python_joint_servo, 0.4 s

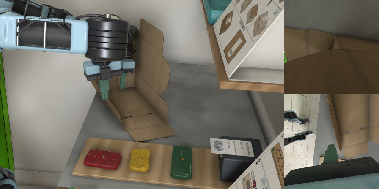R joints 114 37 -108 120 79 -71 -5, 411 -128 108, 9 5 -99, 100 0 10, 0. L joints 79 16 -64 67 60 -95 44, 551 119 16, -9 0 -100, -1 -100 0, 2. Torso joints 454. Base. Camera 78 -1292 694, 33 84 -43, 94 -35 4
right.servo_j([1.991, 0.645, -1.891, 2.098, 1.376, -1.238, -0.089])
right.gripper.move(0.000)
left.servo_j([1.380, 0.273, -1.126, 1.174, 1.039, -1.660, 0.762])
left.gripper.move(0.002)
torso.move(0.454)
base.move(0.000, 0.000, 0.000)

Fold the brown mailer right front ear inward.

right.servo_j([2.018, 0.711, -1.917, 2.150, 1.376, -1.282, -0.111])
left.servo_j([1.370, 0.263, -1.126, 1.133, 1.043, -1.641, 0.744])
left.gripper.move(0.000)
torso.move(0.453)
